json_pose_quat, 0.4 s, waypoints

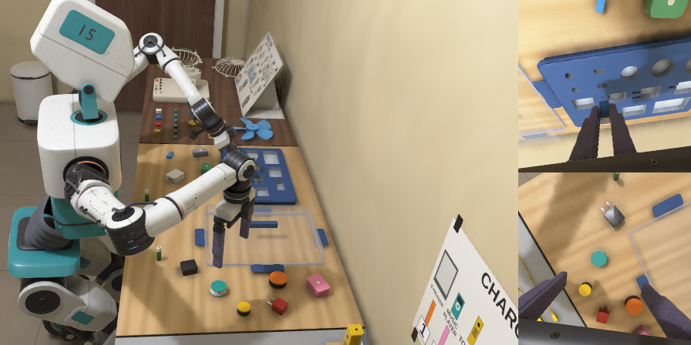R 400 -400 162, 0 0 -100, 71 71 0, 128. L 574 71 104, 58 -10 -81, 18 98 0, 17. Base. Camera 70 -1399 1091, 30 78 -55, 95 -29 10
{"right": {"position": [0.400, -0.400, 0.162], "rotation": [0.001, 0.383, 0.924, 0.000], "gripper": 0.128}, "left": {"position": [0.574, 0.071, 0.104], "rotation": [0.307, 0.085, 0.948, -0.025], "gripper": 0.017}, "base": [0.000, 0.000, 0.000]}

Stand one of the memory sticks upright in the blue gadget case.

{"right": {"position": [0.400, -0.399, 0.162]}, "left": {"position": [0.574, 0.071, 0.070], "rotation": [0.306, 0.081, 0.948, -0.032], "gripper": 0.008}}
